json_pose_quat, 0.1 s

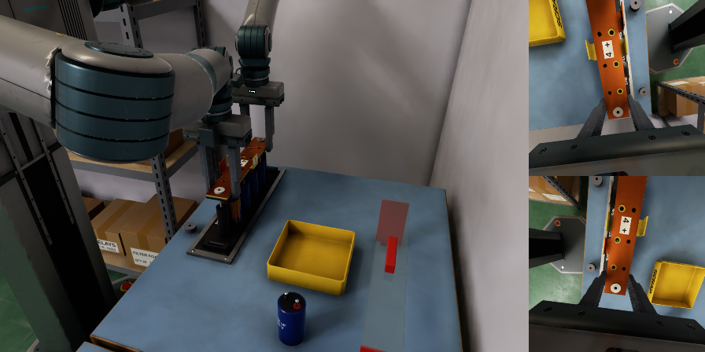R 449 -31 123, 0 0 -100, 99 -11 0, 48. L 474 188 122, 0 0 -100, -99 11 0, 48. Base. Camera 699 -665 557, -21 83 -52, 97 22 -3
{"right": {"position": [0.449, -0.031, 0.123], "rotation": [0.000, 0.746, 0.666, 0.000], "gripper": 0.048}, "left": {"position": [0.474, 0.188, 0.122], "rotation": [0.000, 0.666, -0.746, 0.001], "gripper": 0.048}, "base": [0.000, 0.000, 0.000]}

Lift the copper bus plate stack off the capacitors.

{"right": {"position": [0.450, -0.032, 0.130], "rotation": [0.000, 0.747, 0.665, 0.000], "gripper": 0.038}, "left": {"position": [0.474, 0.188, 0.129], "rotation": [0.000, 0.666, -0.746, 0.000], "gripper": 0.038}}
